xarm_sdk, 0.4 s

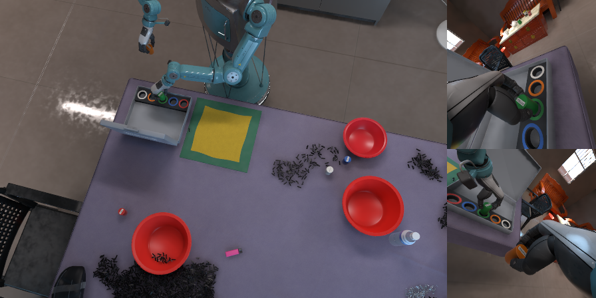R 441 -188 181, 0 0 -100, 99 14 0, 25, tips 15 26 124, 21 67 125, 4 66 125. L 558 3 74, 0 0 -100, -93 36 0, 25, tips 16 -28 124, 21 -68 125, 4 -66 125. Base. Camera 868 910 1800, -18 -25 -95, -71 70 -5
right.set_servo_cartesian([441.4, -187.9, 181.0, -179.8, 0.2, 98.3])
right.set_gripper_position(223)
right.move_thumb(14.9, 26.1, 123.9)
right.move_index(20.6, 66.7, 124.9)
right.move_middle(4.0, 65.8, 125.2)
left.set_servo_cartesian([557.7, 2.5, 74.4, 179.9, 0.2, -111.3])
left.set_gripper_position(220)
left.move_thumb(15.6, -27.5, 124.0)
left.move_index(20.9, -68.4, 125.0)
left.move_middle(4.4, -66.5, 124.7)
base.move(0.0, 0.0, 0.0)

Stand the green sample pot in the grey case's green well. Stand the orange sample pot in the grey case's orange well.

right.set_servo_cartesian([441.3, -187.9, 181.1, -179.8, 0.2, 98.3])
right.set_gripper_position(90)
right.move_thumb(16.8, 54.0, 114.0)
right.move_index(19.6, 49.6, 119.0)
right.move_middle(4.4, 56.3, 121.5)
left.set_servo_cartesian([557.7, 3.8, 66.2, 179.9, 0.2, -111.3])
left.set_gripper_position(84)
left.move_thumb(17.7, -54.6, 114.0)
left.move_index(20.0, -48.5, 118.2)
left.move_middle(4.2, -58.4, 121.6)
base.move(-0.2, 0.2, 0.0)
